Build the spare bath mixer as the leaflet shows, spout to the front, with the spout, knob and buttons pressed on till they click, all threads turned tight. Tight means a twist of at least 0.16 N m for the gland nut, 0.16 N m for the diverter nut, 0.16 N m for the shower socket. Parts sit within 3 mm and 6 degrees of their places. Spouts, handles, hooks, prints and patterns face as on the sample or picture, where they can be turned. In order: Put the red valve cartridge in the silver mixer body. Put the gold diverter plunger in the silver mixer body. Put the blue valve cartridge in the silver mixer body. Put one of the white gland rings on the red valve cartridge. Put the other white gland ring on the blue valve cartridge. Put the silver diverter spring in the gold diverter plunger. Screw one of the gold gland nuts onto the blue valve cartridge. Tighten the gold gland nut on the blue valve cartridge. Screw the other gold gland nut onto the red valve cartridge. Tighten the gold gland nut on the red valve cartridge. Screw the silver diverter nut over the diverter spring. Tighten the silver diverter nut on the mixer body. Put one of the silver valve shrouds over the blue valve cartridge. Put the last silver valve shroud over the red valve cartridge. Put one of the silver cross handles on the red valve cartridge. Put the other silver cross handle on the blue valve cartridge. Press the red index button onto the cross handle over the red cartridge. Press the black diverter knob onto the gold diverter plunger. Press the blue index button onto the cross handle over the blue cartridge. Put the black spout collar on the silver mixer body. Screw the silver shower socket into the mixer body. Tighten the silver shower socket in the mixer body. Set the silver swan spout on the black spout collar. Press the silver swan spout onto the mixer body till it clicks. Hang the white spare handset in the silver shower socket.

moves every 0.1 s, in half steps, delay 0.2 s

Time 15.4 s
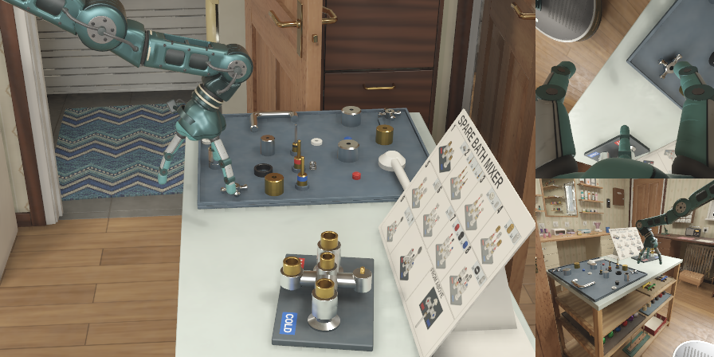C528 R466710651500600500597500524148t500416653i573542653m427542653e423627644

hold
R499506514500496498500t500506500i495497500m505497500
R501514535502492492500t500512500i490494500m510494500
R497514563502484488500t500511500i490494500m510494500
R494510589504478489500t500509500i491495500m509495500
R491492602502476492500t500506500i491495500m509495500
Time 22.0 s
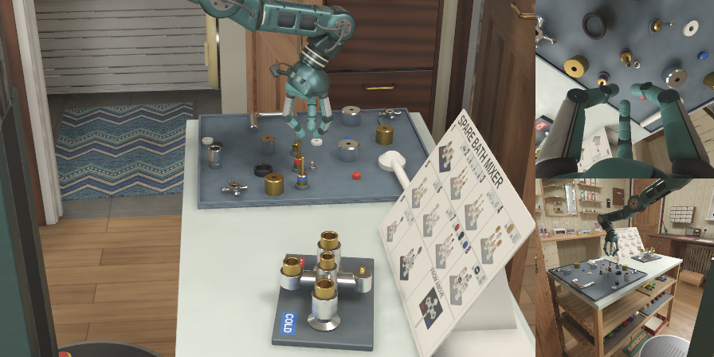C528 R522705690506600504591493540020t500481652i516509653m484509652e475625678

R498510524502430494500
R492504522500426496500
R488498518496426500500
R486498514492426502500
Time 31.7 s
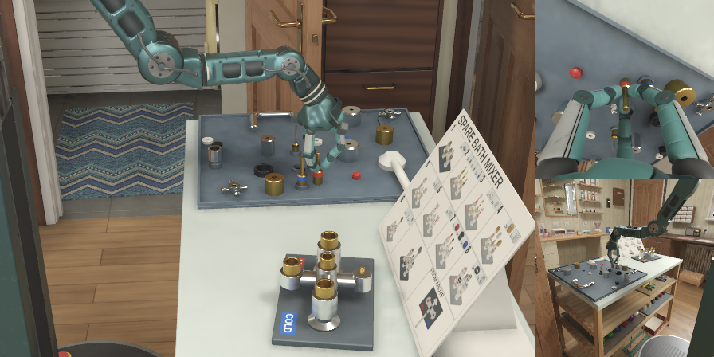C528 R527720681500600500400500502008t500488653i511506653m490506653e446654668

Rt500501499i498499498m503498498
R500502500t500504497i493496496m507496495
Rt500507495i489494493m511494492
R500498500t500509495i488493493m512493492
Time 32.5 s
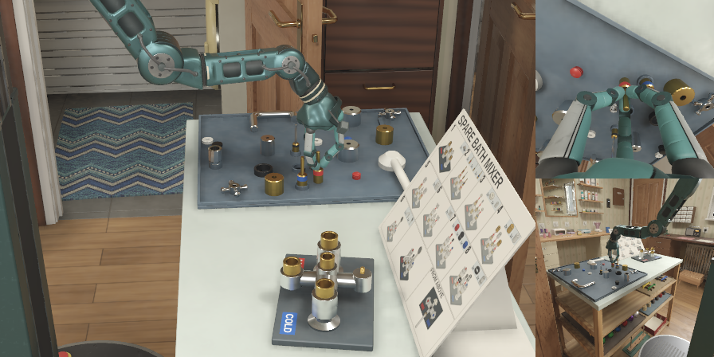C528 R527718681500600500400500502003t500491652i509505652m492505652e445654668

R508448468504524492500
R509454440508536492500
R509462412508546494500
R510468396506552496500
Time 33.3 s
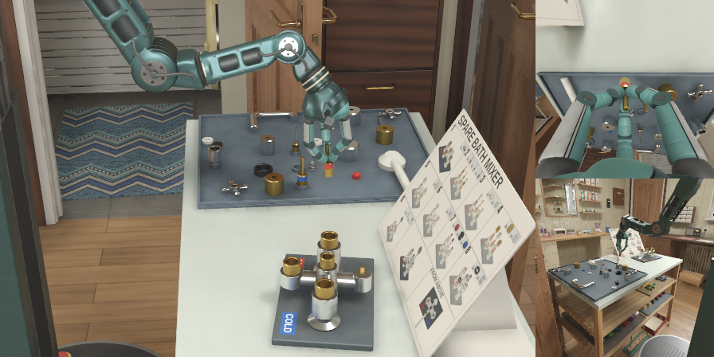C528 R531702652509600505417505556003t500491652i509505652m492505652e446654659

R504482388500554502500
R500482388500554502500
R498480390500554502500
R494480388500554504500
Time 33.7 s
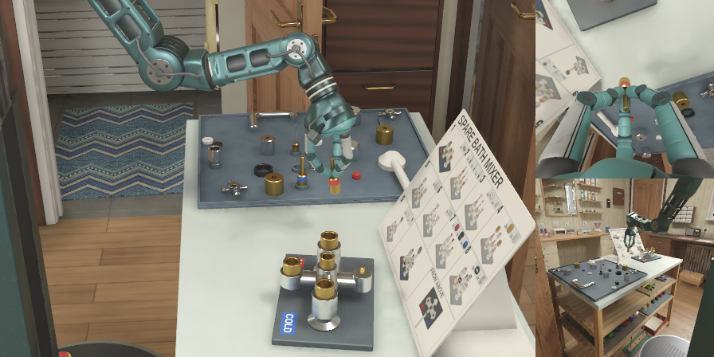C528 R532698627509600503446503584003t500491652i509505652m492505652e452650652

R490480390498552506500
R486482394498550508500
R485486412500548508500
R489490434502542510500
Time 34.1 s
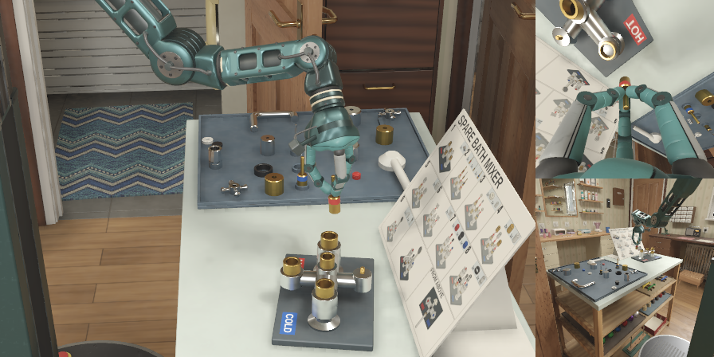C528 R529694603506600499483502598003t500491652i509505652m492505652e460642641

R495500464502528508500
R498510488500514504500
R498512500500506502500
R500506502
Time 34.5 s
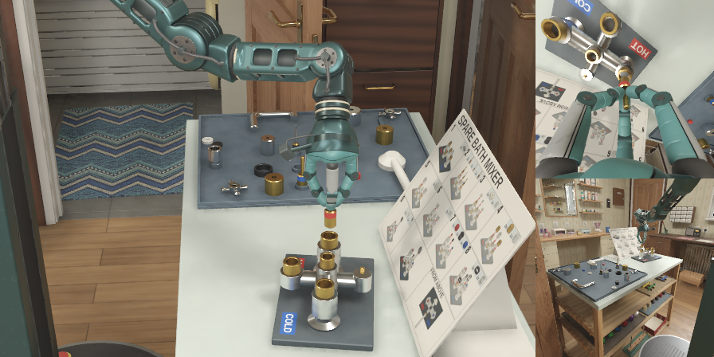C528 R528694594500600500505500600003t500491652i509505652m492505652e467633635

hold
hold
hold
R504506498502498502500
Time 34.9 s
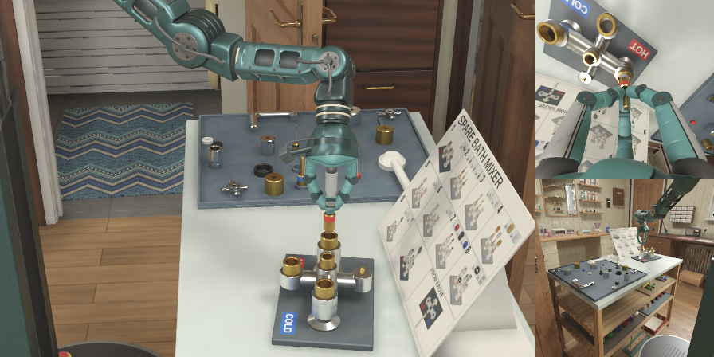C528 R528695594500600500506500600003t500491652i509505652m492505652e467632635

R504512498504498504500
R502514498504500502500
R500514500
hold
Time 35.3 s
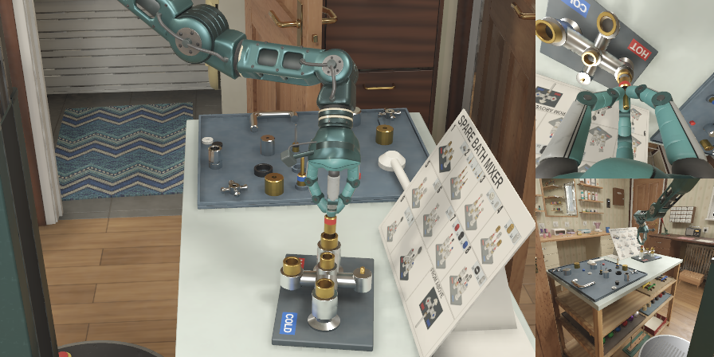C528 R528697594498600502505498600003t500491652i509505652m492505652e469629634

hold
hold
R500514500t500507497i487493492m512494493
R500526500
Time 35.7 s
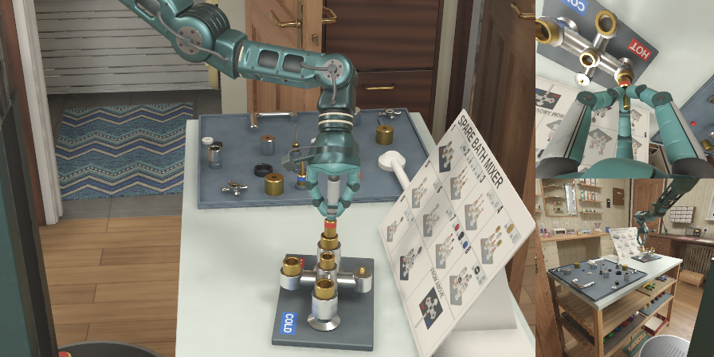C528 R528698594499600502505498600003t500491652i509505652m492505652e469629634

R500526500
R500526500
R500526500i488493493m512495494
R500522502m512495494
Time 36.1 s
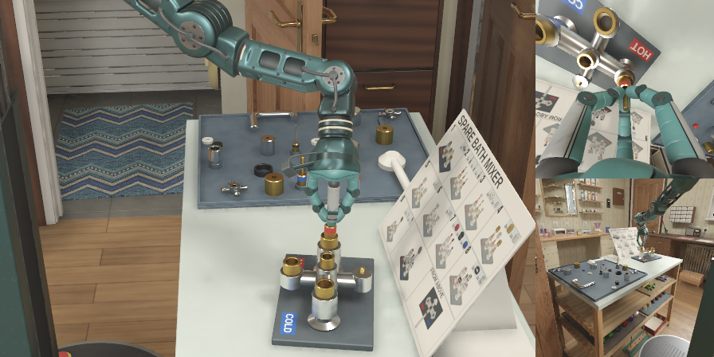C528 R528702594499600502505498600002t500491652i509505652m492505652e471627633

R500518502m512495494
Rm512495494
Rm512495494
Rm512495494
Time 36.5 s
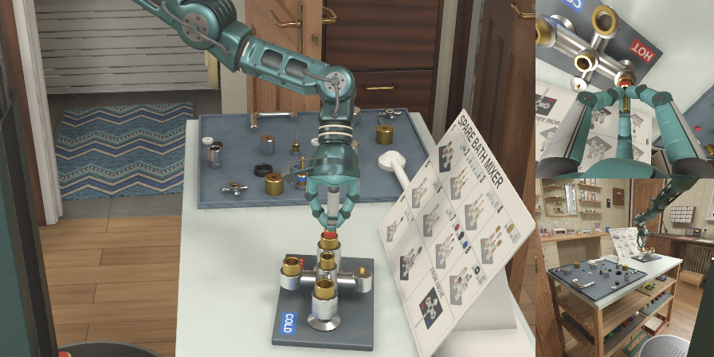C528 R528704594499600502505498600002t500491652i509505652m492505652e473622632

Rm511495494
Rm511495494
Rm511495494
Rm511495494e496514502
Rm511495494e488532506
Rm511495494e486542506
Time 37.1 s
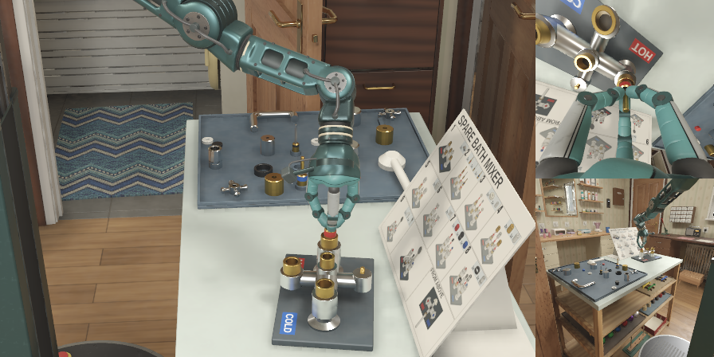C528 R528704594499600502505498600002t500491652i509505652m492505652e473623632

Rm511495494e490536504
R498512502m511496494e494526504
Rm511496494e496514502
Rm511496495
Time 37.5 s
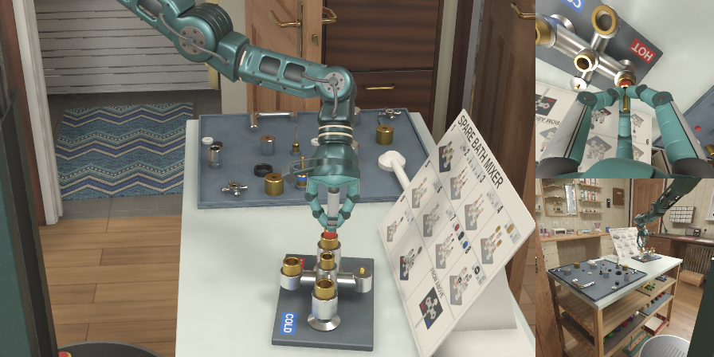C528 R529704594499600502505498600002t500491652i509505652m492505652e471630633

Rm511496495
Rm511496495
Rm512496494
R500514502m512496494
R500518502m512496494
R498522502m512496494
R500524502m511496494
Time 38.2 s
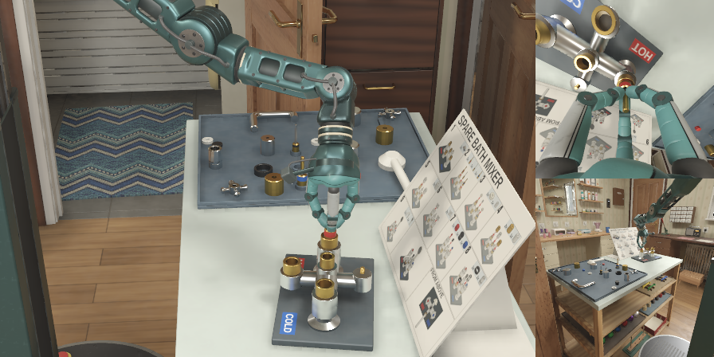C528 R528704594499600502505498600002t500491652i509505652m492505652e471630633

R500526502t500508496i489494494m511493493
hold
hold
R500512502502502502500t500505497i492495496m508496496
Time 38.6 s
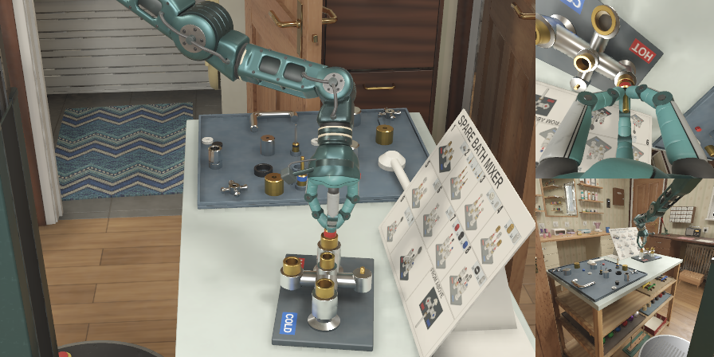C528 R528705594499600502505498600002t500491652i510506651m492504652e472628633

R500502502t500501499i497498499m502499499
R500500500t500499500i501500500m499500500
R500496500t500499500m499501500
R500476500t500498500i501501500m498501500
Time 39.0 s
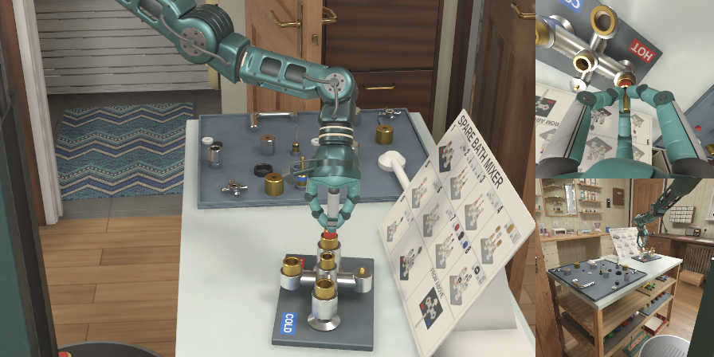C528 R529705594498600503506497600005t500490652i511506652m492505652e471630633

R500456500t500498500i501501500m498501500
R500448502500498500500t500494500i504503500m495503500
R498452502i505503500m495503500
R498470500i503502500
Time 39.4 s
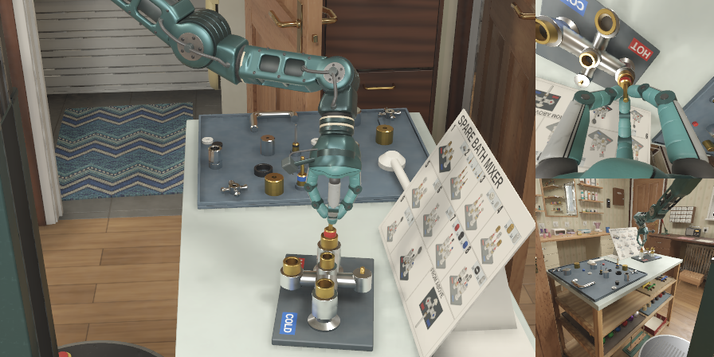C528 R529697594499600503506498600010t500487652i513507652m489506652e469633634

Ri501500500
R500500500t500499500
Ri499500501
hold
R500492500e500494500
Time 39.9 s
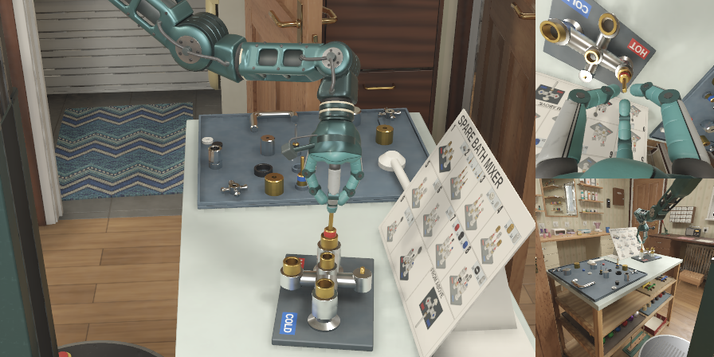C528 R528693594498600503505497600018t500483652i516509652m485509652e469633634

R500482500e500484500
R500478500e500478500
Re500486500
hold
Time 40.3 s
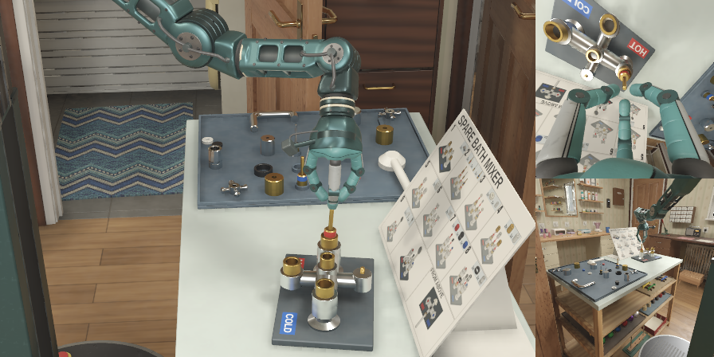C528 R529690594498600503505497600018t500482652i515509653m485509652e469632634

R500500500
hold
hold
R498498522500498500500
R493498546500494500500
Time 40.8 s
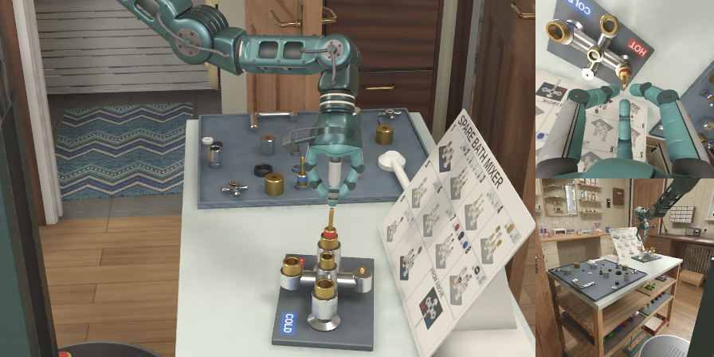C528 R529690594498600503505497600018t500482652i515509653m485509652e469630634

R491498572500490500500
R487498592500488500500
R483500602500486500500
R480504606502486500500
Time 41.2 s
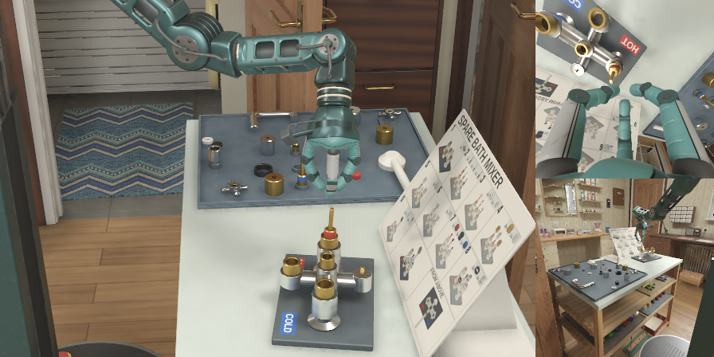C528 R527689605498600502500498600018t500482652i515509653m485509652e464638642

R480506606502486500500
R478506604502486498500
R478508604502486498500
R480510604502486500500
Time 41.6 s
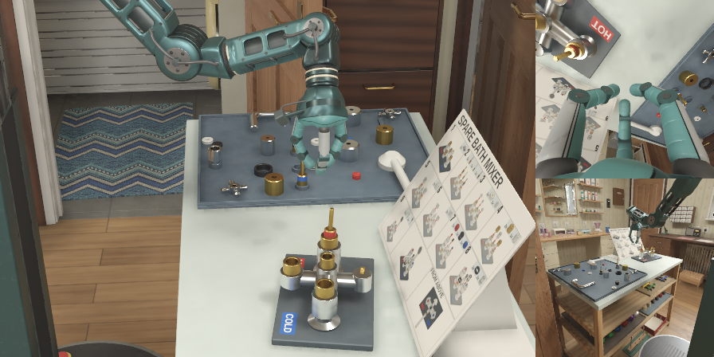C528 R523690628499600502490498599018t500482652i515509653m485509652e457647654

R482512606502486502500
R487514604502486500500
R489516604500484500500
R490514606500484500500
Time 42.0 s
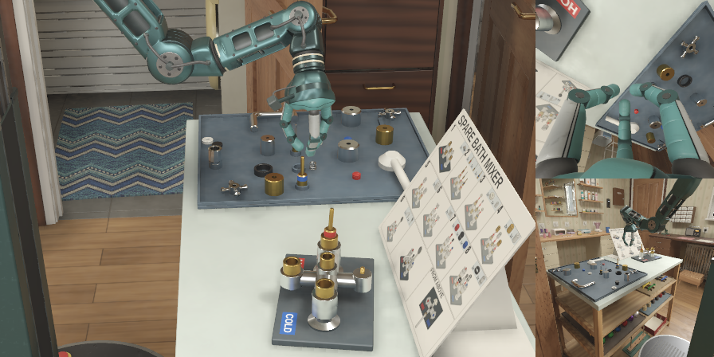C528 R519692650499600503479497598018t500482652i515509653m485509652e451651663

R492516604500484500500
R496518606500486500500
R498518606500486500500
R499518604500486500500
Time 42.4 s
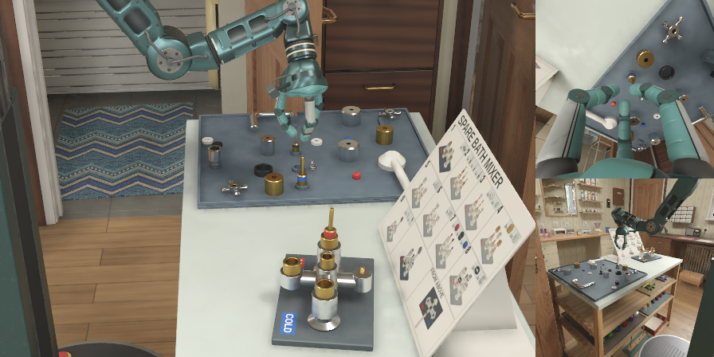C528 R517695670499600502469498595018t500482652i515509653m485509652e450652670

R499518604500484498500
R497518604500484498500
R497518602500484498500
R497518596498484498500
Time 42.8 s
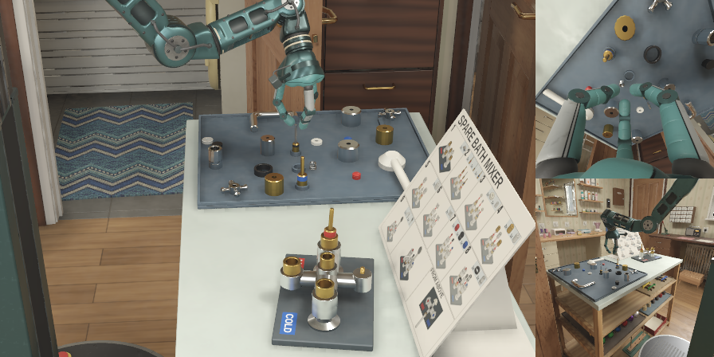C528 R516699696499600501457499590018t500482652i515509653m485509652e450648683

R495516578498484500500
R495514556500486500500
R498518530502490500500
R500522510
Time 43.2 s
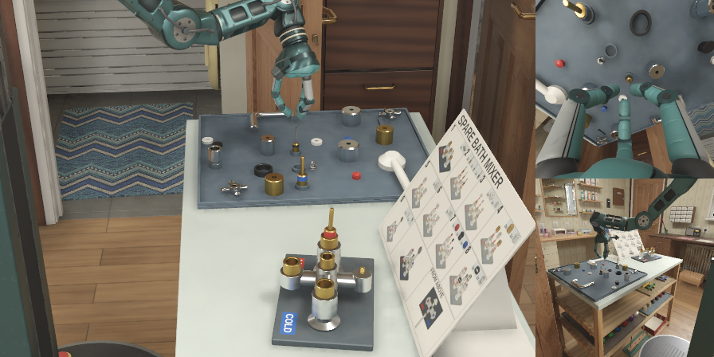C528 R515703715500600499447501585018t500482652i515509653m485509652e452643693

R500516500
R500508500
R500504500
hold
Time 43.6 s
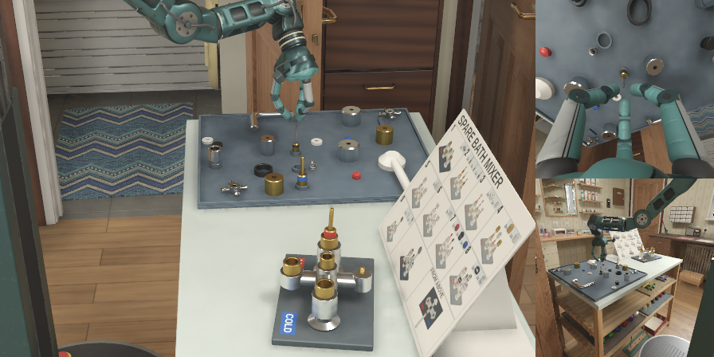C528 R515707717500600500444500583018t500482652i515509653m485509652e452642693

hold
hold
R502520498
R502542498
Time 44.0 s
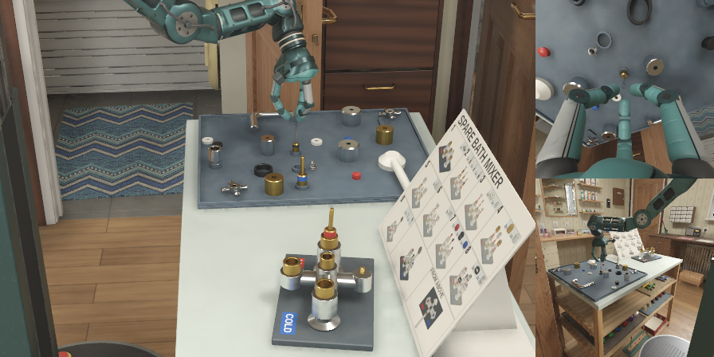C528 R515707717500600500444500583018t500482652i515509653m485509652e452642693

R502554498
R502554500500500498500
R502544500
R500530500
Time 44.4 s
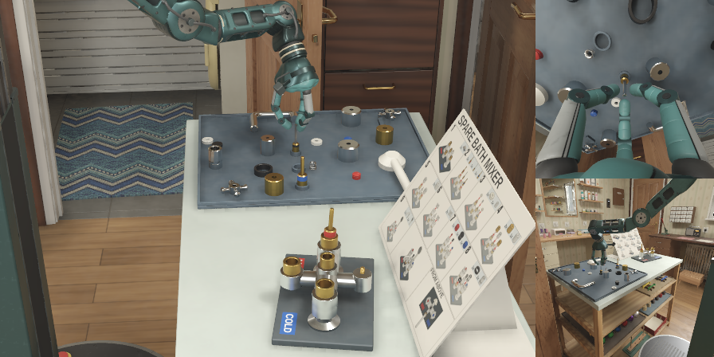C528 R516716717500600500444500583018t500482652i515509653m485509652e455639695

R500514500
R500506500
R500502500
hold
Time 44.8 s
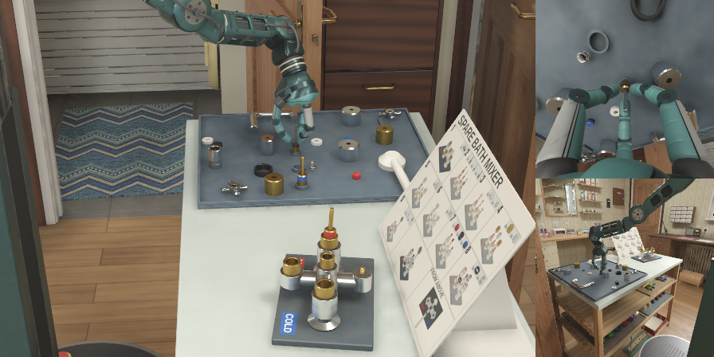C528 R516722717500600500444500583018t500482652i515509653m485509652e457637696

hold
Rt500504501i495497500m503498501
R500500500
Rt500505500i495497499m504498500
Rt500506499i495497499m505497499
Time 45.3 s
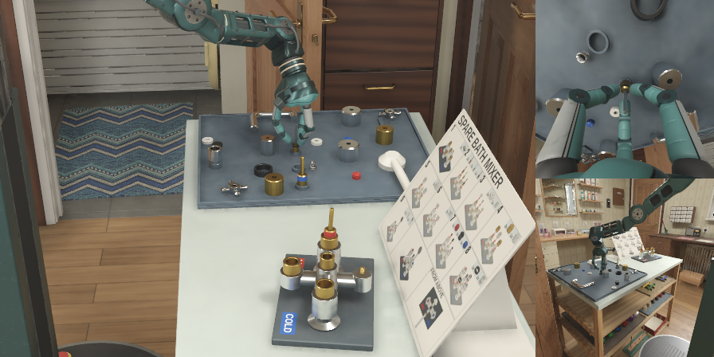C528 R516722717500600500444500583015t500484653i513508653m486508653e457636697

Rt500506500i495497500m505497500
Rt500505500m504497500
Rt500501499i499499499m501499499
Rt500503497i494497496m505497496
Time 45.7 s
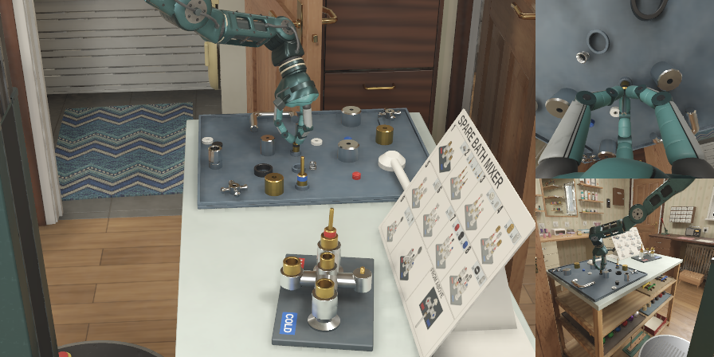C528 R516722717500600500444500583003t500490653i509505653m491505653e457636697

Rt500507496i490494494m509495494
Rt500509496i489494493m511494494
R500494500t500508496m510494494
R500482500
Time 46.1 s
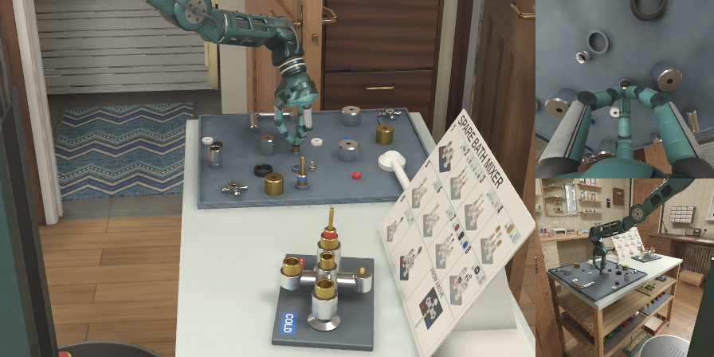C528 R516722717500600500444500583001t500491652i507504652m492505652e457636697

R500468498
R502456496
R504452480500498502500
R507452452
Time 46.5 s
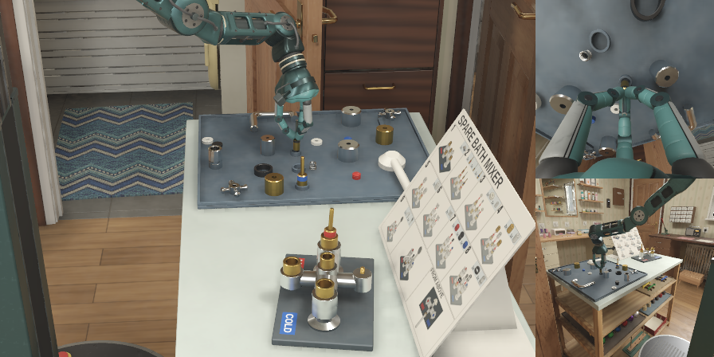C528 R516717717501600500444500583001t500491652i507504652m492505652e454640694

R511456426500498502500
R515460408
R517462398500498502500
R516464396
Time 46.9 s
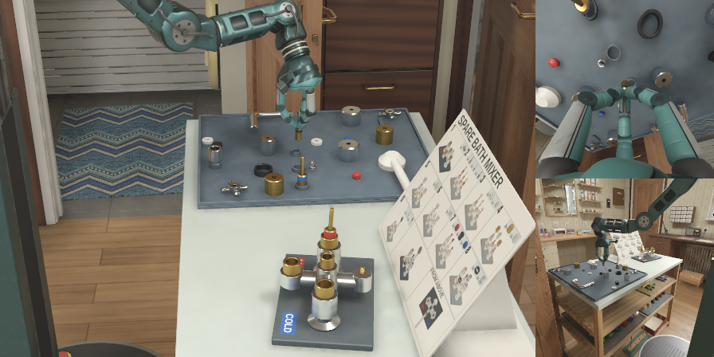C528 R518707705499600500443500582001t500491652i507504652m492505652e451647685

R517466396500498500500
R517470396
R522476394498498500500
R524480392
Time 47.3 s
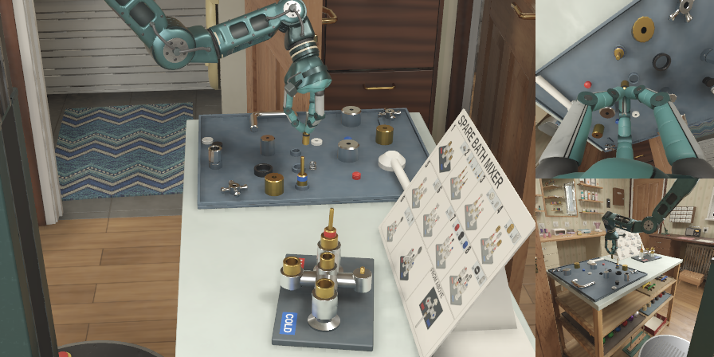C528 R521700683499600501442499582001t500491652i507504652m492505652e450651674

R526484392
R528486392498498500500
R528488394498498502500
R526490394
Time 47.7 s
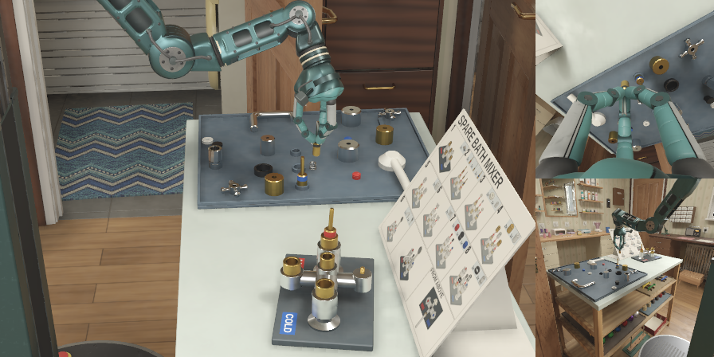C528 R526696662499600500441499581001t500491652i507504652m492505652e452650667

R526490392498498500500
R526490392
R524488392498498500500
R522488392500498500500
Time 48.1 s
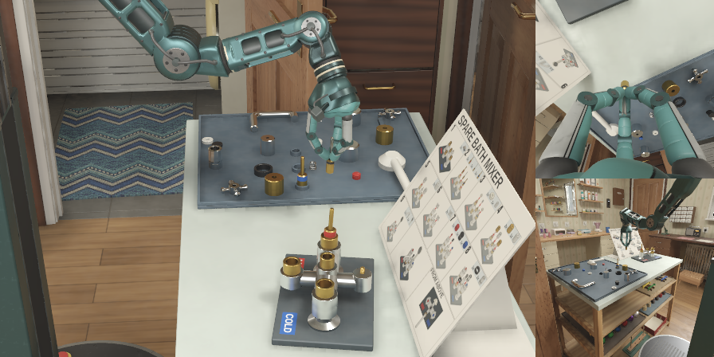C528 R532694639497600499440499580001t500491652i507504652m492505652e457647657

R518488392500496500500
R514488392
R504490392498496498500
R494492392498494498500
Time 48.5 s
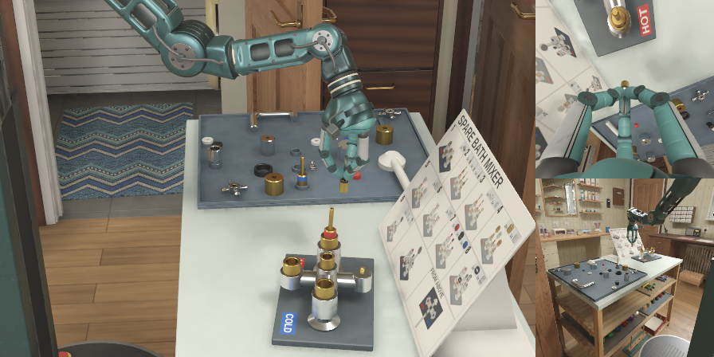C528 R537691613497600499438499579001t500491652i507504652m492505652e465638642

R480496394500494498500
R465502397500494498500
R457510409500492496500
R457518427500492496500
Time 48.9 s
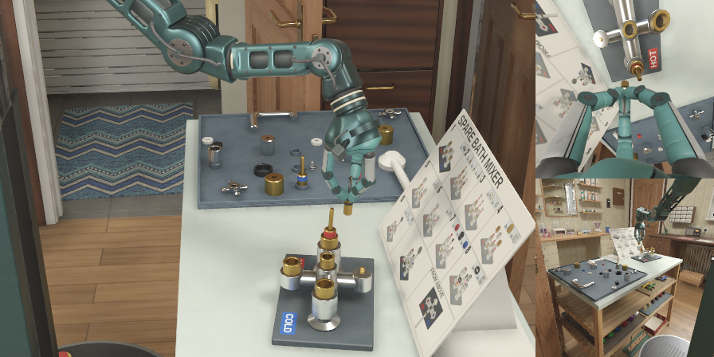C528 R534690589498600499435499576001t500491652i507504652m492505652e464634630

R467522452500494496500
R482524478502494498500
R494522494
R500512498
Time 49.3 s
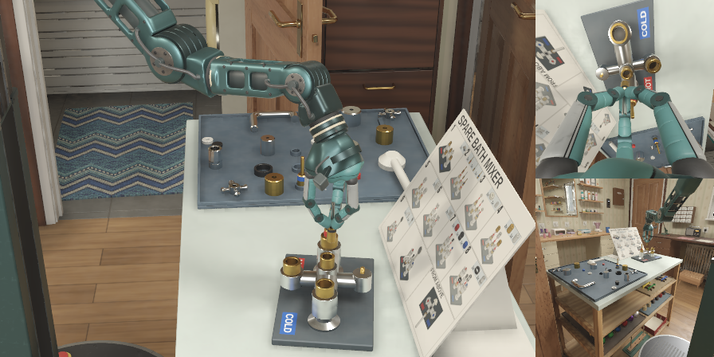C528 R526694576500600500431500573001t500491652i507504652m492505652e459636624

R502506500
hold
hold
hold
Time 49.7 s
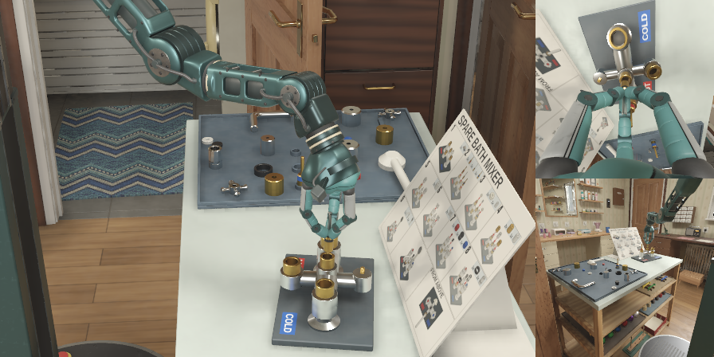C528 R526697575500600500431500572001t500491652i507504652m492505652e459636624

R496506500
R496514500502500500500
R496518500
R498514498
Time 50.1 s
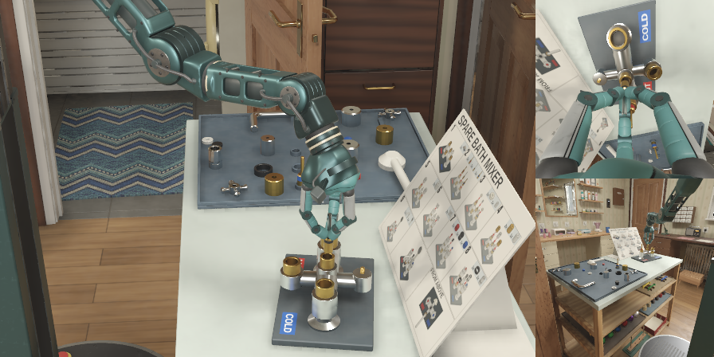C528 R526698575500600501431499572001t500491652i507504652m492505652e458636624

hold
hold
hold
hold
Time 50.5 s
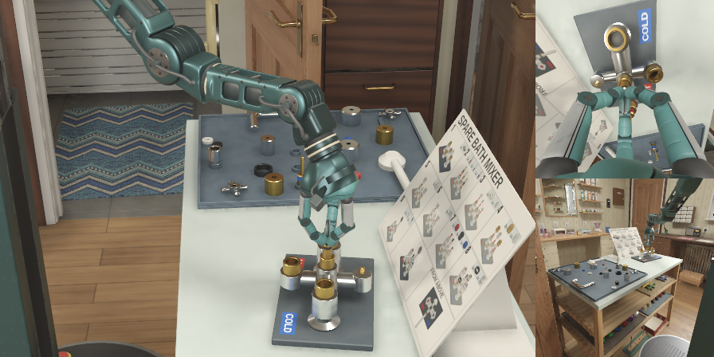C528 R526700575500600501431499572001t500491652i507504652m492505652e458636623

R500510500
R500520500
R500522500
R500516500
R500514500
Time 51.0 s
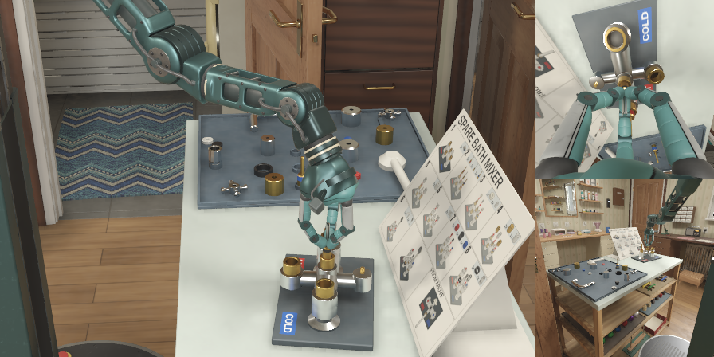C528 R525703575500600501431499572001t500491652i507504652m492505652e459635623

R500512500
R500512502
R500514502
hold
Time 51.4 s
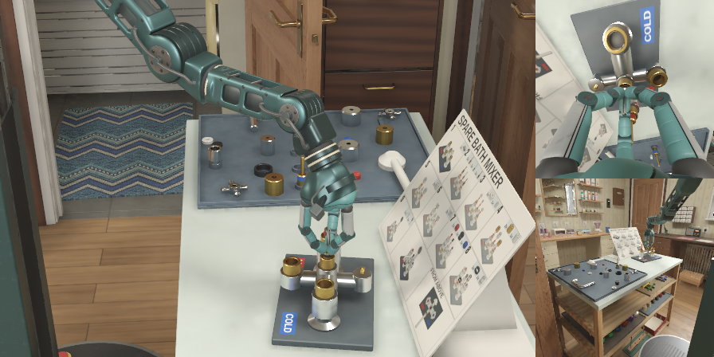C528 R526705575501600501431500572001t500492652i507504652m492505652e460634623

hold
R500506500t500505498i492496496m508496496
R500500500502502502500t500502499i497499499m503498499
R500500500t500499500i501500500m499500500
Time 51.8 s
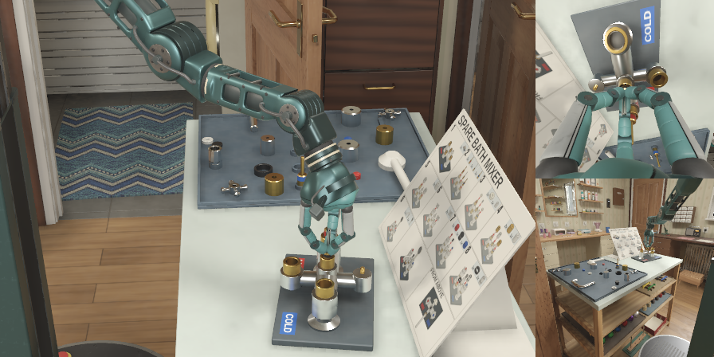C528 R526705575501600501431500572001t500492652i507504652m492505652e460634623

R500496500500498500500t500499500
R498480502t500498499i501501499m499501499
R498458500t500498499i502501499m498501499
R500436500500502500500t500494500i505503500m495503500
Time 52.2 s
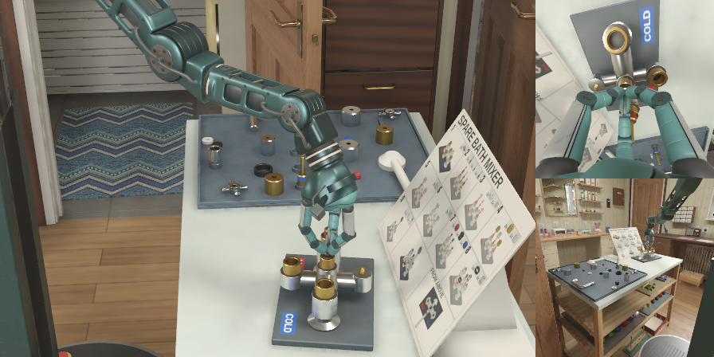C528 R526704575500600501430499572004t500490652i509505652m490506652e459635623

R500428504500504500500t500493501i506504501m494503501
R500442520500510500500
R497462540500516500500
R495484568500520502500t500499500
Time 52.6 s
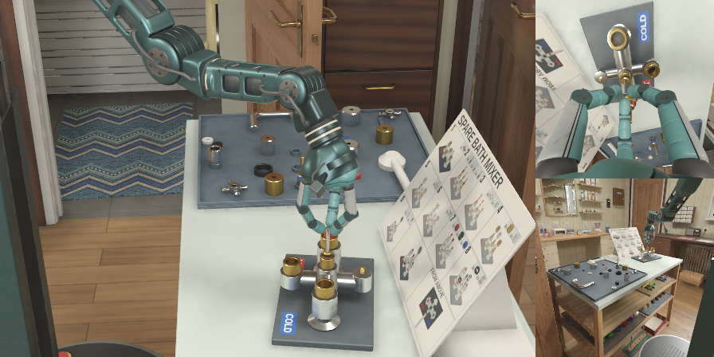C528 R526690575501600501432500573016t500483652i514508652m486508652e458637625

R495498592500522502500t500499500
R495508604500522502500
R492512606500520500500
R492518608500520500500i501500500
